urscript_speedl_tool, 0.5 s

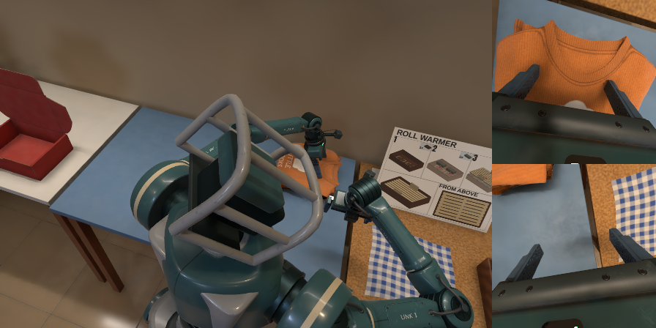R 336 806 562, 10 94 33, 95 0 -31, 110. L 335 921 871, 36 93 -12, -31 0 -95, 108. Base. Camera 1808, 3 73 68, 100 -4 0

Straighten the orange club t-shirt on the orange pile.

speedl(in_tool([0.000, 0.000, 0.000, 0.00, 0.00, 0.00]), a=5) # right
rq_move(0) # right
speedl(in_tool([-0.015, 0.002, 0.033, 0.00, 0.00, 0.00]), a=5) # left
rq_move(6) # left
set_base([0.000, 0.000, 0.000])
